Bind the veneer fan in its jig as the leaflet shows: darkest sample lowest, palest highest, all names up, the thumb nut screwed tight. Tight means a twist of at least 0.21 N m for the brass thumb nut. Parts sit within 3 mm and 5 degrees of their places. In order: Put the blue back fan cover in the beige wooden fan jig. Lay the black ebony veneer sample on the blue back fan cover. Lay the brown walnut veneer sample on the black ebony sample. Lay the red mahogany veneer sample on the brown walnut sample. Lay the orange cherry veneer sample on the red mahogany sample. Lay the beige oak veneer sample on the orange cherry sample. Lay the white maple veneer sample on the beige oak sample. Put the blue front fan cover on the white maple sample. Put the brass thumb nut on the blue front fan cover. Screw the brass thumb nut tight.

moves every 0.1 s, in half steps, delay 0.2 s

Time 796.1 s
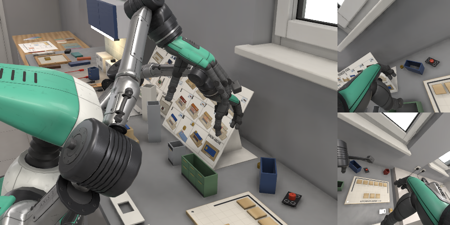C522 R514572441499600500600501494096t515488623i521606624m504606625r487607622l472604602e473569375 L542618506500600500427500432061t515491624i524415625m506416625r490460566l478461560e464591549

hold
hold
hold
hold
hold
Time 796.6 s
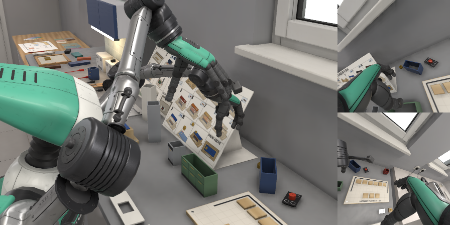C522 R514572442500600499600500493096t515488623i521606624m504606625r487607622l472604602e473569374 L542619506500600500427500432061t515491624i524415625m506416625r490460566l478461560e465592548

L501500504
L513508512t500495500i500505500m500505500
L530516523
L549528540m500505500
L564536553t501500500i500501500m500501500
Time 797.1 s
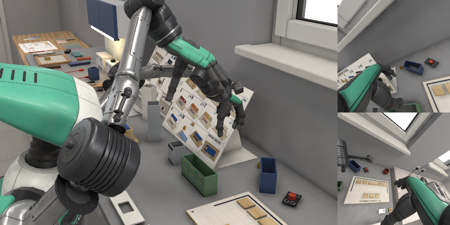C522 R514572442500600499600500493096t515488623i521606624m504606625r487607622l472604602e473569374 L544620508500600500427500432057t515489625i524417626m506418625r490460566l478461560e465592548

L574544562t501491499i499505499m500504499r500500499l501500499
L579544565t500499500i500502500m500501500l501500500
L580544567t500494500i499504500m500504500
L580544567t499502500i500499500m500499500
L580548567t500501500m500499500
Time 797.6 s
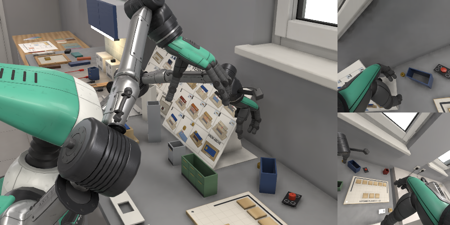C522 R514572442500600499600500493096t515488623i521606624m504606625r487607622l472604602e473569374 L561629522499600500427499432046t515483624i524422625m506423625r490460566l479461559e469595547

L575554564
L560568559500500496500
L542584551e517538500
L522592537e513538506
L509592520e505536509
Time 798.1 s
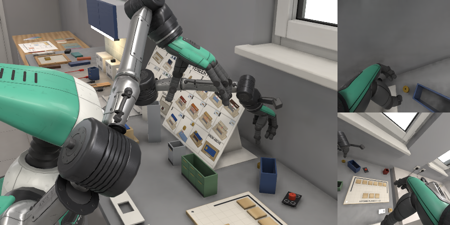C522 R515572442500600499600500493096t515488623i521606624m504606625r487607622l472604602e473569374 L579644537499600499426499432047t515484624i524422625m506422625r490460566l479461559e477599542

L501572508
L499554503
L500524500
hold
hold
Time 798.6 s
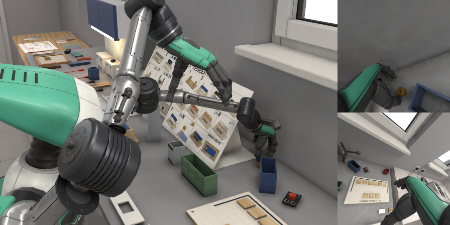C522 R514572442500600499600500493096t515488623i521606624m504606625r487607622l472604602e473569374 L581662541500600500426500432047t515484624i524422625m506422625r490460566l479461559e479606543

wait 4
L499498498
hold
hold
hold
L497500499t500495500i500505500m500505500
L494504496
L492506495
L492506495501502502500t500496500i500501500
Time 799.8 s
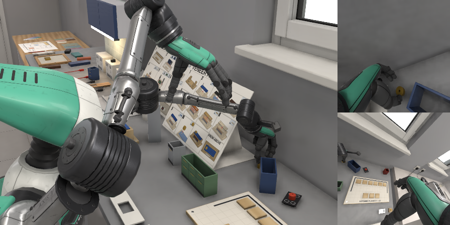C522 R514572442499600499600500493096t515488623i521606624m504606625r487607622l472604602e473569374 L581662541500600500426500432043t515482624i524424625m506424625r490460566l479461559e479606543

L492506495t501487498i500505500m500506499r500499498l500499498
L492508496t500497499i500501500m500502500r500499500l500499500
L495510498t500490498i500506499m500506499r500499498l500500498
L498512501t499507501i500498500m500497501r500500501l500500501
L500510500
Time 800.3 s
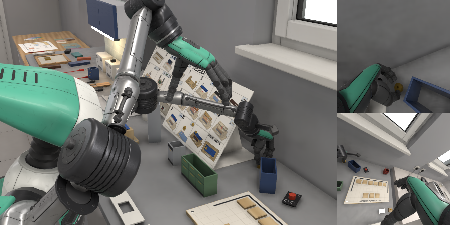C522 R514572442499600499600500493096t515488623i521606624m504606625r487607622l472604602e473569374 L579664540500600500426500433028t516473623i524429625m506430625r490459565l479460558e478607544

L500508500i500497501
L499506498r500500501
L500508500
L500506500
L500506500
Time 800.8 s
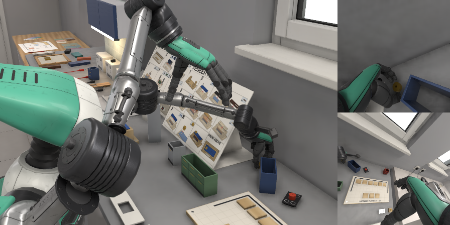C522 R514572442500600499600500493096t515488623i521606624m504606625r487607622l472604602e473569374 L579667540499600500426500433036t515479624i524428625m506427625r490460566l479460559e478607545

L500506500
L498508501e502492499
L498506501e500490496
L500498500e500506500
L500498500e501508502
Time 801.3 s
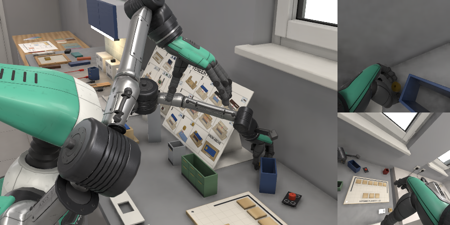C522 R514572442500600499600500493096t515488623i521606624m504606625r487607622l472604602e473569374 L579668540500600500426500433036t515479624i523428625m506428625r490460566l479460559e478607544

hold
hold
hold
hold
L499498498
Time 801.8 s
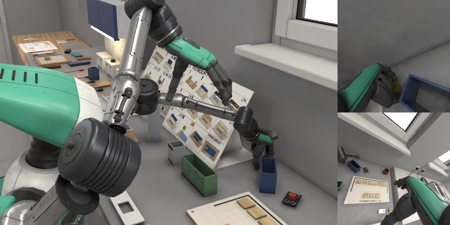C522 R514572442500600499600500493096t515488623i521606624m504606625r487607622l472604602e473569374 L579668540500600500426500433036t515479624i524428625m506427625r490460566l479460559e478608544

hold
hold
L500496500
hold
hold
hold
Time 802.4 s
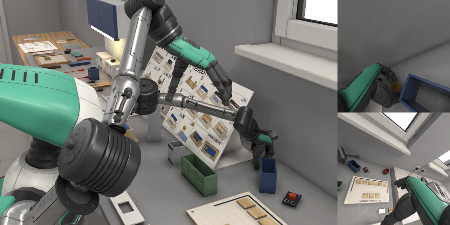C522 R514572442500600499600500493096t515488623i521606624m504606625r487607622l472604602e473569374 L579668540499600500426500433036t515479624i524428625m506427625r490460566l479460559e478607544

L498500501t500494500i500506500m500506500
L499500503t500488500i500512500m500512500
Lt501494499i500503499m500503499
Lt502481495i499509498m499509497r500500498l500500498
Lt503469488i498514495m499513494r500500497
L500494500t504466485i498519494m499517493l501500497
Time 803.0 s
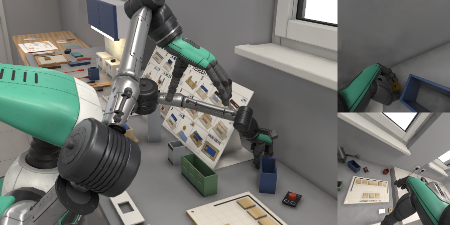C522 R514572442500600499600500493096t515488623i521606624m504606625r487607622l472604602e473569374 L579668540500600500426500433023t515472625i524435626m507435626r490460566l479460559e478607544

L500476500t503467485i497519493m499517492r500500497
L501450497t504466484i497520493m499519492r500500497l501499498
L502416489t504465483m500520491l501499498
L498394477i497521492r500500497l500500498
L478388459t504464483l500500498
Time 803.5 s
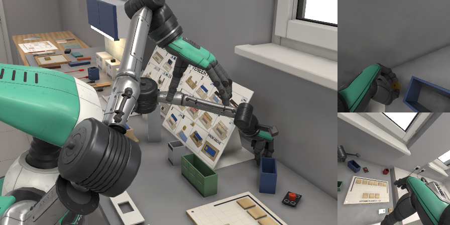C522 R515572442499600499600500493096t515488623i521606624m504606625r487607622l472604602e473569374 L579664540500600500426500433018t515468623i524435625m505435625r490460562l479460556e478606544

L454400444t504466484i496519493m499518492r500499497l500500498
L423424437t504468485i497517493m499517492r500499497l500499498e460484525
L398448437t504470487i497516494m499516493l500499498e447494536
L383462447t503471488i497515494m499515493r500499498e441502541
L377464462t503472489i497514495m499515494l500499499e437512542
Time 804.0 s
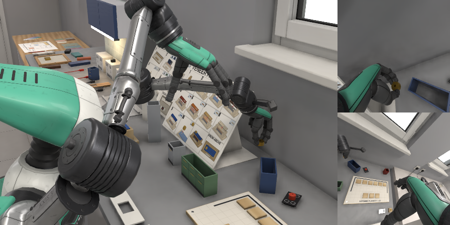C522 R515572442499600499600501493096t515488623i521606624m504606625r487607622l472604602e473569374 L571639529500600500426500433018t515469624i524436625m506435625r490459558l479459553e473598545

L379462502t503473489r500499499e430532547
L387464541500496504500m500514494r499498499
L406466579499492503500
L423468603499488503500
L431470615499484503500t503472488m499515493
